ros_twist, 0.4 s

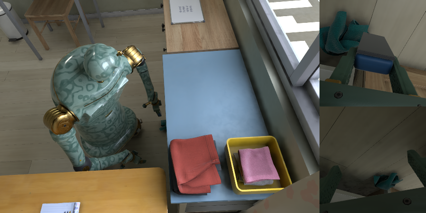R 357 -25 195, 1 40 -92, -99 -9 -5, 105. L 217 377 200, 4 14 -99, -72 69 7, 49. Base. Camera 895 -308 1695, -38 40 -83, 78 62 -6

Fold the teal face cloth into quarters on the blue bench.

right_twist: {linear: {x: 0.000, y: 0.000, z: 0.000}, angular: {x: 0.00, y: 0.00, z: 0.00}}
right_gripper: {position: 0.105}
left_twist: {linear: {x: 0.025, y: -0.004, z: 0.002}, angular: {x: 0.00, y: 0.00, z: 0.00}}
left_gripper: {position: 0.039}
cmd_vel: {linear: {x: -0.036, y: 0.005}, angular: {z: -0.016}}
